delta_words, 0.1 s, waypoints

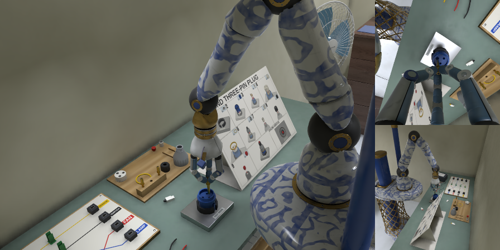R 7 651 791, -1 100 0, -77 0 64, 4, tips 0 -8 146, 10 6 146, -9 6 147. Base. Camera 795, -4 51 86, 100 8 0

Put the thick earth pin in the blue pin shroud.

R right 2 down 10 near 1 tipaway 0 close 4t500505497i491495495m509495495 B500500500
